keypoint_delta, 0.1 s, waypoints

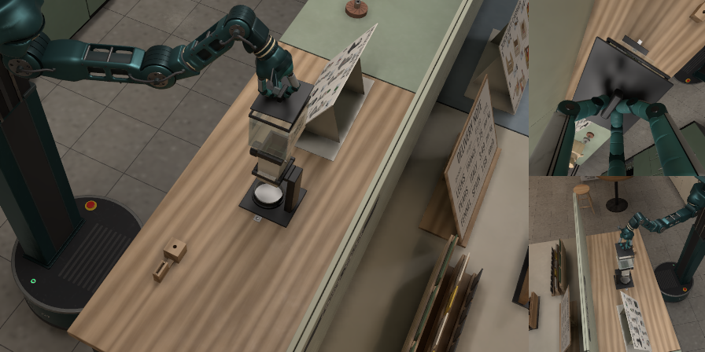R 97 1234 1154, 18 98 11, -89 12 44, 7, tips 0 -21 153, 6 4 148, -7 4 147. Base. Camera 1733, 4 81 58, 100 -5 0

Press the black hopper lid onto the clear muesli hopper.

R500513498511500493479502508t500536477i474483475m526483475 B500500500
